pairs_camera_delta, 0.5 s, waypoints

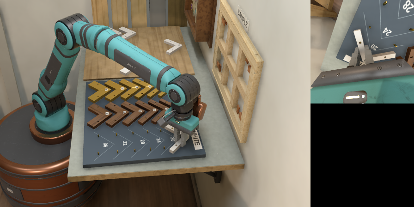R 88 132 1297, 0 78 62, -79 -38 48, 15. Camera 946, 0 -78 -62

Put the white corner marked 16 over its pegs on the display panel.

position x=+0 y=+2 z=+1 rotation rx=+0.1 ry=-0.1 rz=+0.1 grip=+10
